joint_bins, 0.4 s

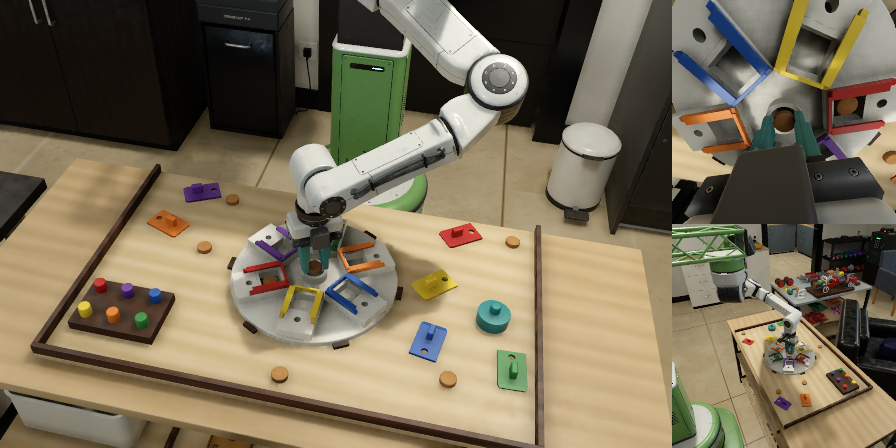R joints -63 72 120 112 -60 -71 -89, 645 17 61, 0 0 -100, 50 -87 0, 29. Torso joints 506. Base. Camera 1524 223 986, -73 -14 -67, -21 98 3

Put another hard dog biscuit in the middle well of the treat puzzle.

128 127 129 126 129 129 129 118 128 128 128 128
